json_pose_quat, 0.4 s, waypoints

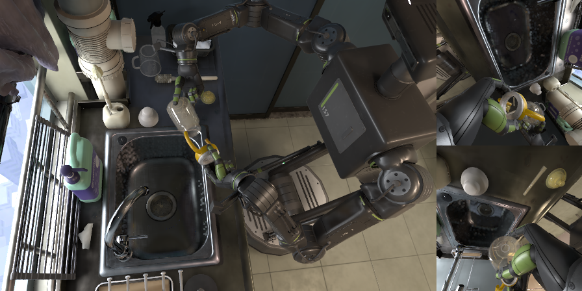R 494 -203 172, 39 91 -12, -36 3 -93, 71, tips 15 2 126, 23 90 128, 6 85 125, -10 43 56, -22 41 51. L 454 -15 200, 26 -96 -9, -4 -11 99, 58, tips 15 -12 124, 24 -85 125, 6 -84 125, -10 -43 56, -22 -41 51. Base. Camera 604 323 1015, -20 -40 -89, -96 26 10
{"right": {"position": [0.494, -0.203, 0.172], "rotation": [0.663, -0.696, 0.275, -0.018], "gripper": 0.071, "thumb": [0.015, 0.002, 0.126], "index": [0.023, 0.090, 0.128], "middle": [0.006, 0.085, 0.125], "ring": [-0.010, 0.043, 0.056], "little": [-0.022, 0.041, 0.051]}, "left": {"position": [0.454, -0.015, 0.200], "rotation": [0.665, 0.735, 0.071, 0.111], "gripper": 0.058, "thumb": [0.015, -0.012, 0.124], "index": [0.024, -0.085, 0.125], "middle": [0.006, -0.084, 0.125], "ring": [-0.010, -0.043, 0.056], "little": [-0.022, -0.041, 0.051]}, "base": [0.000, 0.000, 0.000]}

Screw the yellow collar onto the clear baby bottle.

{"right": {"position": [0.488, -0.176, 0.175], "rotation": [0.663, -0.696, 0.273, -0.018], "gripper": 0.056, "thumb": [0.015, 0.032, 0.125], "index": [0.023, 0.084, 0.129], "middle": [0.006, 0.061, 0.119], "ring": [-0.010, 0.042, 0.056], "little": [-0.021, 0.041, 0.052]}, "left": {"rotation": [0.667, 0.734, 0.070, 0.108], "gripper": 0.043, "thumb": [0.018, -0.048, 0.116], "index": [0.022, -0.065, 0.123], "middle": [0.006, -0.065, 0.121], "ring": [-0.010, -0.043, 0.055], "little": [-0.021, -0.041, 0.051]}, "base": [0.000, 0.000, -0.001]}
